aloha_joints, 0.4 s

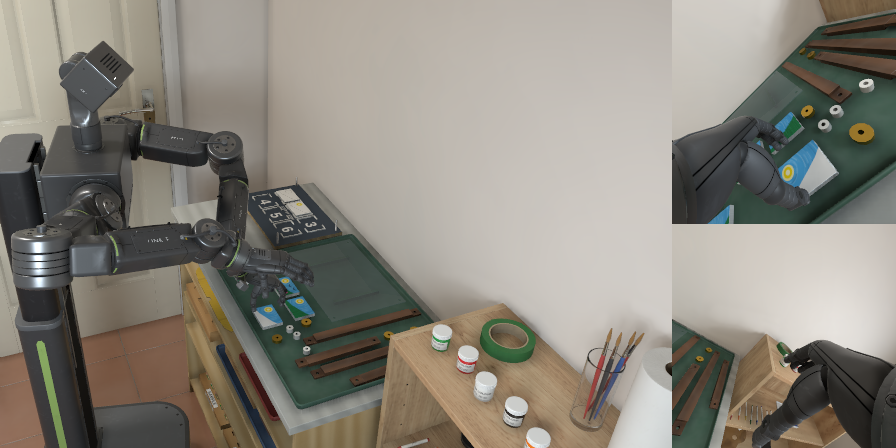R joints 32 114 -33 133 48 -34 70, 462 -391 1157, 42 -4 -91, 90 -8 42, 81, tips 13 -10 103, 18 89 104, 3 90 105, -11 90 102, -24 88 86. L joints 89 -10 -119 89 56 -80 126, 453 -115 891, 0 0 -100, -96 -26 0, 60, tips 13 -3 104, 20 -75 106, 5 -76 105, -8 -34 55, -18 -33 50. Torso joints 767. Base. Camera 296 -1507 2000, 19 83 -52, 98 -19 6
[1.558, -0.179, -2.073, 1.550, 0.978, -1.403, 2.201, 0.74, 0.013, -0.003, 0.104, 0.020, -0.075, 0.106, 0.005, -0.076, 0.105, -0.008, -0.034, 0.055, -0.018, -0.033, 0.050, 0.556, 1.991, -0.573, 2.319, 0.836, -0.601, 1.221, 1.00, 0.013, -0.010, 0.103, 0.018, 0.089, 0.104, 0.003, 0.090, 0.105, -0.011, 0.090, 0.102, -0.024, 0.088, 0.086, 0.767, 0.000, 0.000, 0.000]

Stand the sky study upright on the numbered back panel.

[1.495, -0.177, -2.082, 1.517, 0.925, -1.401, 2.197, 0.75, 0.013, -0.003, 0.104, 0.020, -0.075, 0.105, 0.005, -0.076, 0.105, -0.008, -0.034, 0.054, -0.018, -0.033, 0.049, 0.555, 1.992, -0.570, 2.319, 0.839, -0.602, 1.219, 1.00, 0.013, -0.010, 0.103, 0.018, 0.089, 0.104, 0.003, 0.090, 0.105, -0.011, 0.090, 0.102, -0.024, 0.088, 0.086, 0.766, 0.000, 0.000, 0.000]
